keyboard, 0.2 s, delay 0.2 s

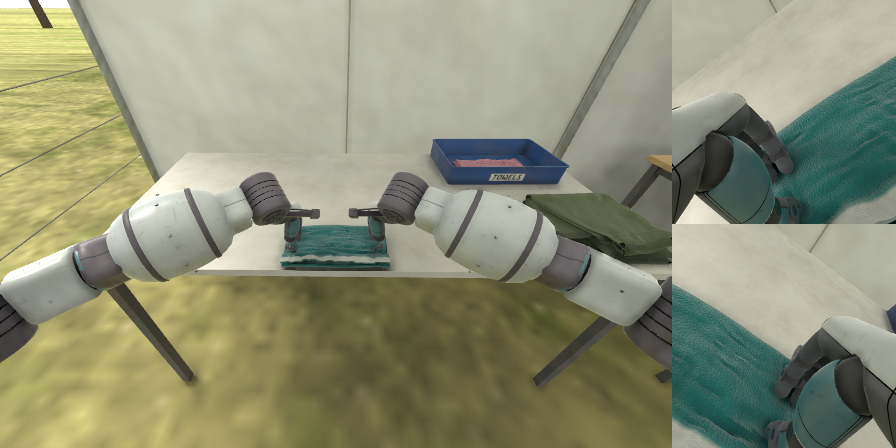R 115 524 573, 0 100 1, 1 -1 100, 28, tips 22 34 153, 30 82 154, 6 82 154. L -121 524 568, 0 100 0, 0 0 -100, 28, tips 21 -34 153, 30 -83 154, 5 -82 154. Base. Head 0 39. Camera 556, 0 63 78, 100 0 0

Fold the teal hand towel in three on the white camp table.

R> s8 middle 0 0 1 L> s8 x11 thumb 0 -1 0 index 0 2 0 middle 0 1 0
